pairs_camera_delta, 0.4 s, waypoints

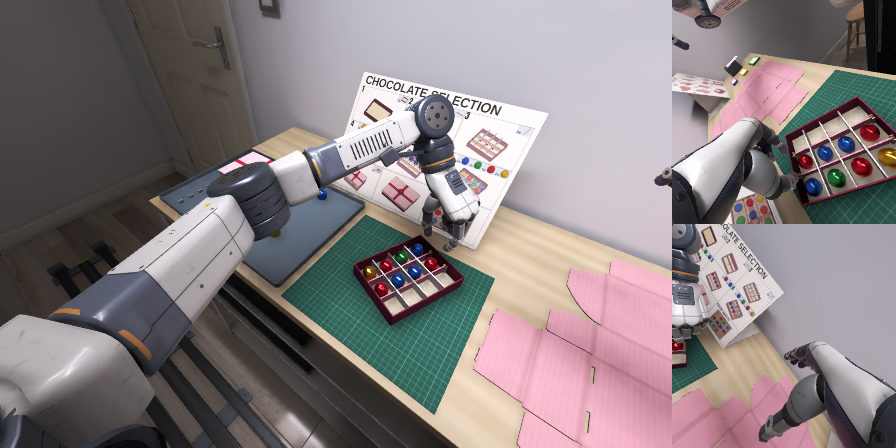R 420 -20 322, 0 72 70, 27 -67 69, 96, tips 15 -12 123, 21 106 124, 4 106 125, -13 107 122, -28 104 102. L 200 28 547, -1 71 70, -58 -57 58, 18, tips 15 -24 124, 15 -70 126, 6 -44 74, -10 -41 64, -21 -38 59. Base. Head 15 44. Camera 483, 0 -72 -70

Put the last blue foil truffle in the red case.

R: position x=+0 y=+0 z=+0 | L: position x=+0 y=-9 z=+9 rotation rx=-0.1 ry=-3.9 rz=-4.5 grip=-1 thumb thumb_x=+0 thumb_y=+0 thumb_z=+0 index index_x=+0 index_y=+1 index_z=+0 middle middle_x=+0 middle_y=+0 middle_z=+0 ring ring_x=+0 ring_y=+1 ring_z=+1 little little_x=+0 little_y=-1 little_z=+1 | base forward=+0 left=+0 turn_left=+0.0
